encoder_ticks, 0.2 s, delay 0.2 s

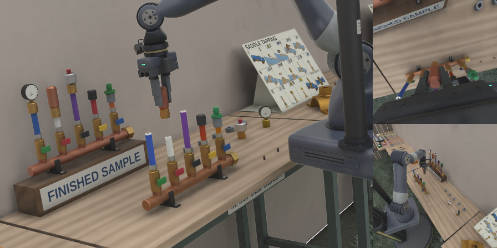R joints -53 37 70 0 73 38, 368 404 240, 0 -1 -100, 25 -97 1, 27. Torso joints 507. Base. Camera -971 1297 562, 79 -57 -24, -60 -79 -13
1448,2468,2845,2046,2881,2481,27,507,0,0,2048

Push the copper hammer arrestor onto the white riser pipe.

1345,2447,2791,2049,2957,2583,1,507,0,0,2048
